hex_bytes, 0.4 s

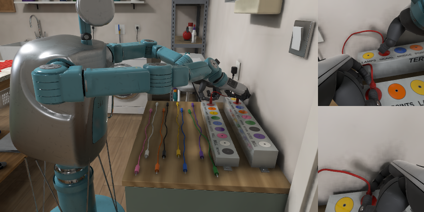R 349 357 973, 32 80 51, 84 1 -55, 4, tips 20 32 107, 19 58 107, 7 44 63. L 243 389 1026, 9 85 -52, -98 0 -18, 3, tips 17 -33 107, 19 -59 108, 6 -44 67. Base. Camera 436, 0 37 93, 100 0 0

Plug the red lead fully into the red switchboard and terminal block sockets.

800807802800800800EA37F47F27FE7F88228008007FF8458687FB7B9800800800EAD80B8027FC7F27CD80080080082F800800800
